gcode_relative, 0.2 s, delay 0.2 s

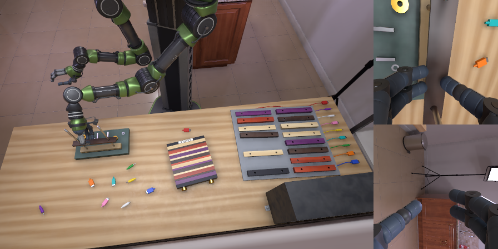R 359 -552 967, 62 -74 -26, 17 -20 97, 34, tips 0 -26 146, 12 25 146, -12 25 146. L 641 -155 994, 23 11 -97, 88 40 26, 15, tips 0 14 143, 12 -18 146, -12 -18 146. Base. Camera 878 432 1923, -45 -15 -88, -32 95 0

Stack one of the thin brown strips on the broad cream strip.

T1 G91 G1 X0.0 Y0.0 Z0.0 A0.0 B0.0 C0.0 S34.0
T2 G91 G1 X-0.1 Y0.3 Z-19.7 A0.0 B0.0 C0.0 S0.0
